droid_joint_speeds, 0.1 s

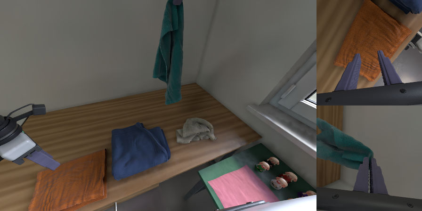R joints 124 36 -74 86 78 -88 -47, 595 -172 1400, 81 11 -58, 58 7 81, 4. L joints 108 73 -108 122 94 -87 7, 372 326 972, 0 0 -100, -65 -76 0, 40. Torso joints 394. Base. Head -12 42. Camera 152 -17 1369, 73 -15 -67, -21 -98 0

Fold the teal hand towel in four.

[0.00, 0.01, 0.00, 0.03, -0.02, 0.02, 0.02, 0.99, 0.00, 0.00, 0.00, 0.00, 0.00, 0.00, 0.00, 0.69, 0.000, 0.000, 0.000, 0.00, 0.00, 0.00]
